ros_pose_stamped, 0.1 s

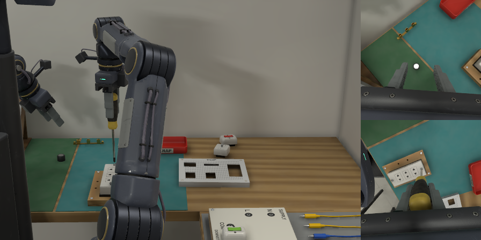R 464 25 210, -1 0 -100, 100 6 -1, 29. L 511 240 144, 49 -25 -84, -45 -89 0, 50. Base. Camera -839 -609 726, 89 30 -35, 32 -95 0
right_pose: {position: {x: 0.4645, y: 0.0249, z: 0.2104}, orientation: {x: -0.685, y: -0.728, z: 0.004, w: 0.003}}
right_gripper: {position: 0.0289}
left_pose: {position: {x: 0.5115, y: 0.2403, z: 0.1443}, orientation: {x: 0.932, y: -0.224, z: 0.279, w: 0.066}}
left_gripper: {position: 0.0504}
base: {forward: 0.0000, left: 0.0000, turn_left: 0.000}

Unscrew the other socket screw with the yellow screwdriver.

right_pose: {position: {x: 0.4648, y: 0.0247, z: 0.2031}, orientation: {x: -0.653, y: -0.757, z: 0.004, w: 0.003}}
right_gripper: {position: 0.0000}
left_pose: {position: {x: 0.5115, y: 0.2402, z: 0.1442}, orientation: {x: 0.932, y: -0.224, z: 0.279, w: 0.066}}
